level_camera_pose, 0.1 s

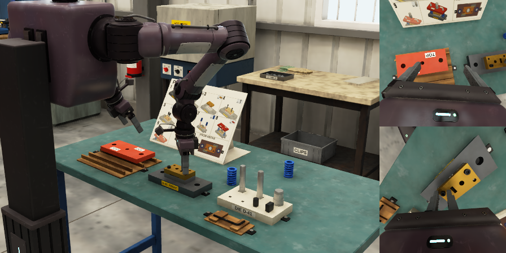R -15 648 1516, 0 100 0, -15 0 99, 20. L -220 555 1720, 41 86 29, 58 0 -82, 110. Base. Camera 724, 0 31 95, 100 0 0
R496662629500600500485500599020 L445639680541586529558500418110 B500500500

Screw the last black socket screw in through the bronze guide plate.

R496662629501600500485500599000
